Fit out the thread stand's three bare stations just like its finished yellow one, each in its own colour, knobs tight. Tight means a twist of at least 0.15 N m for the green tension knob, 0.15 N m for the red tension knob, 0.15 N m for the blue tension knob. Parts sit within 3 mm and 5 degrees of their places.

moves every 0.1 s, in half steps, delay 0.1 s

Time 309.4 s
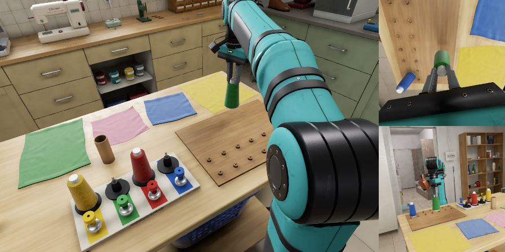C539 R532599432501600500432500573023

R372458391
R372460391
R372462391
R372464391
R372466391
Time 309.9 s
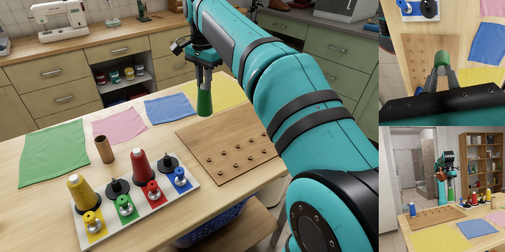C539 R505590410501600500432500573023

R372470391
R370472390
R369476391
R369478391
R370482390
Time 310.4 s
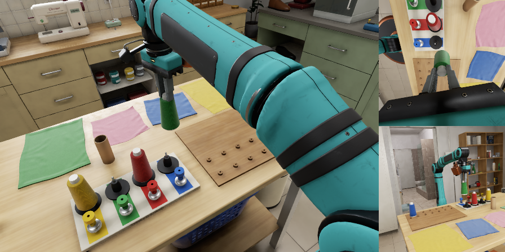C539 R477585387501600500432500573023

R375488394
R380494399
R394502412
R411508425
R431514441
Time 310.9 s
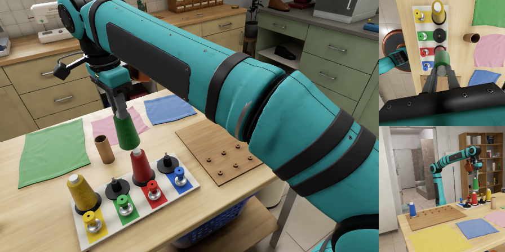C539 R451583365501600500432500573023

R449516455
R462520467
R474520478
R485528486
R491536492
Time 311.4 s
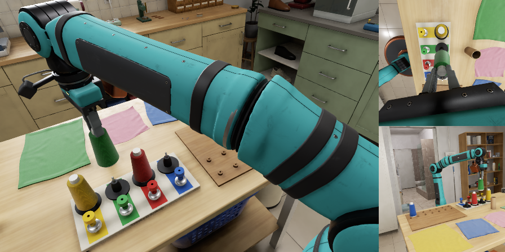C539 R440587356500600500432500573023

R497548494
R500554497
R501552499
R503538500
R503524500
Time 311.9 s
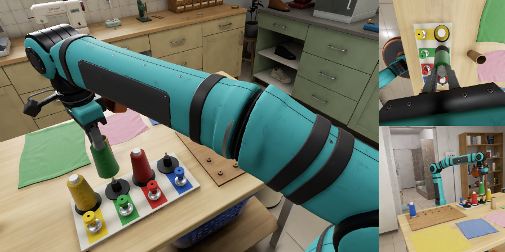C539 R439597355500600500432500573023

R503512500
R501506499
R501500499
hold
hold
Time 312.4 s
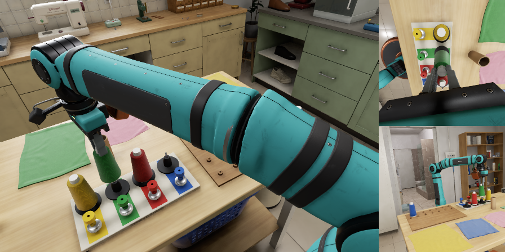C539 R439601355500600500432500573023

hold
hold
R504498501
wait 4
R501500499
R503504497
R503508497
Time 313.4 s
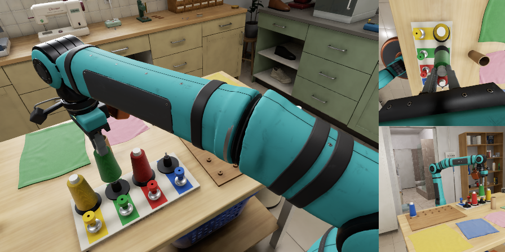C539 R439601355500600500432500573023

R503510497
R501510499
R501510499
R501510499
R501510499
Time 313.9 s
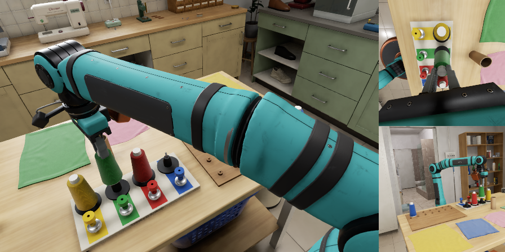C539 R439603355500600500432500573023

R501510499
R501510499
R501512499
R501512499
R503512500
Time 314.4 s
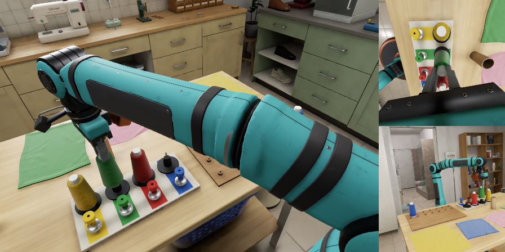C539 R439606355500600500432500573023

R503510500
R503510500
R501510499
R501510499
R501510499
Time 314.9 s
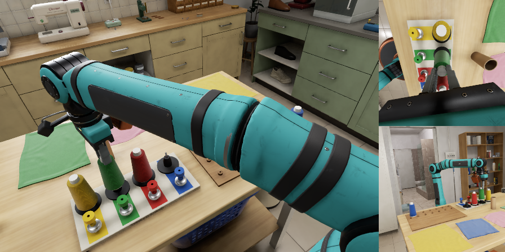C539 R439609355500600500432500573023

R503510497
R503512497
R501510499
R501510499
R500510500
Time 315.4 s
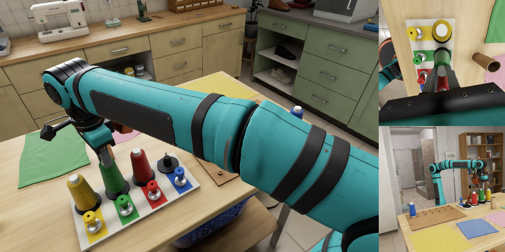C539 R439612355500600500432500573023

R503510500
R503510500
R503512500
R501510499
hold
